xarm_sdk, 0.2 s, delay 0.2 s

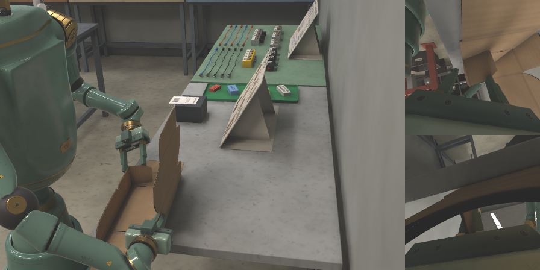R 457 -115 58, -1 100 -8, -100 0 4, 3. L 292 139 59, 28 -79 -55, 90 2 43, 63. Base. Camera 806 -1052 805, -21 87 -45, 98 21 -4
right.set_servo_cartesian([457.1, -114.8, 57.5, 154.4, 84.7, -115.3])
right.set_gripper_position(24)
left.set_servo_cartesian([291.9, 139.4, 59.3, 141.7, 45.8, 61.9])
left.set_gripper_position(486)
base.move(0.0, 0.0, 0.0)

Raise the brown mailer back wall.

right.set_servo_cartesian([460.2, -121.7, 57.8, 164.6, 85.0, -105.9])
right.set_gripper_position(2)
left.set_servo_cartesian([291.8, 143.0, 61.0, 141.9, 45.6, 62.2])
left.set_gripper_position(484)
base.move(0.0, 0.1, 0.0)
